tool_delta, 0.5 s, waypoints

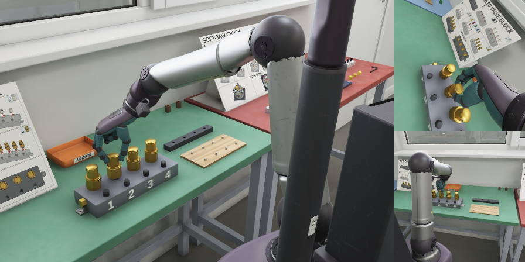R -204 541 930, 0 100 0, -100 0 -7, 21, tips 15 28 124, 24 64 125, 5 64 126, -10 42 56, -22 42 51. Base. Camera 644, 1 44 90, 100 -2 0

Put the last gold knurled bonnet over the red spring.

R500499502500499570485t502517495i499491498m500492497r500500500l501500500 B500500500
